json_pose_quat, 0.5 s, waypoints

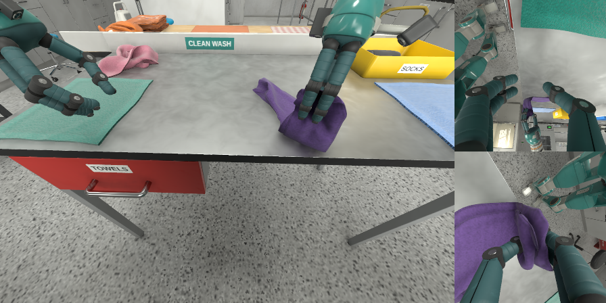R 389 -196 883, -30 24 -93, -71 60 38, 0, tips 0 -8 146, 12 5 148, -12 5 148. L 469 162 902, -12 -57 -82, 98 -21 0, 41, tips 0 29 146, 12 -28 147, -12 -28 147. Base. Head -10 48. Camera 186 -14 1036, 66 -12 -74, -17 -98 0
{"right": {"position": [0.389, -0.196, 0.883], "rotation": [0.085, 0.415, -0.889, -0.173], "gripper": 0.000, "thumb": [0.000, -0.008, 0.146], "index": [0.012, 0.005, 0.148], "middle": [-0.012, 0.005, 0.148]}, "left": {"position": [0.469, 0.162, 0.902], "rotation": [0.191, 0.740, 0.600, -0.236], "gripper": 0.041, "thumb": [0.000, 0.029, 0.146], "index": [0.012, -0.028, 0.147], "middle": [-0.012, -0.028, 0.147]}, "base": [0.000, 0.000, 0.000], "head": [-0.174, 0.838]}

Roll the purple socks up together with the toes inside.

{"right": {"position": [0.409, -0.213, 0.866], "rotation": [0.143, 0.399, -0.854, -0.302], "gripper": 0.001, "thumb": [0.000, 0.008, 0.139], "index": [0.012, -0.008, 0.142], "middle": [-0.012, -0.008, 0.142]}, "left": {"gripper": 0.042, "thumb": [0.000, 0.030, 0.145]}}
